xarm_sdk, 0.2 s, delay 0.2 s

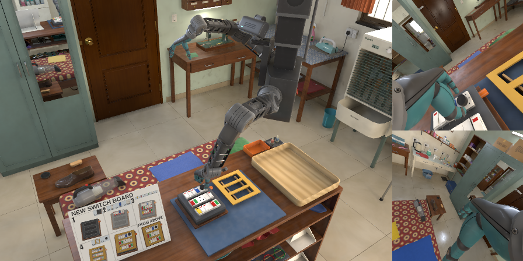R 586 39 652, 0 0 -100, 100 0 0, 96, tips 15 -12 123, 21 106 124, 4 106 125, -13 107 122. L 298 469 114, 0 1 -100, -77 64 1, 23, tips 15 -20 124, 15 -73 125, 7 -43 70, -10 -40 63. Base. Camera -79 1680 1380, 27 -77 -58, -94 -33 0
right.set_servo_cartesian([586.1, 38.9, 652.2, -180.0, 0.0, 90.0])
right.set_gripper_position(850)
right.move_thumb(15.0, -12.0, 123.1)
right.move_index(21.1, 105.6, 124.2)
right.move_middle(4.0, 106.3, 125.3)
right.move_ring(-12.5, 106.7, 121.6)
left.set_servo_cartesian([298.2, 469.2, 114.0, 179.4, 0.4, -129.6])
left.set_gripper_position(200)
left.move_thumb(15.2, -20.3, 124.1)
left.move_index(15.2, -72.8, 125.4)
left.move_middle(6.6, -43.1, 70.4)
left.move_ring(-9.9, -40.3, 63.2)
base.move(0.0, 0.0, 0.0)

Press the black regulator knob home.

right.set_servo_cartesian([586.3, 38.9, 652.2, -180.0, 0.0, 90.0])
left.set_servo_cartesian([283.9, 481.9, 107.3, 179.4, 0.3, -129.7])
left.set_gripper_position(198)
left.move_thumb(15.4, -20.3, 124.1)
left.move_index(15.2, -72.4, 125.4)
left.move_middle(6.0, -43.1, 74.0)
left.move_ring(-9.9, -40.9, 64.5)
base.move(-0.1, 0.1, 0.0)
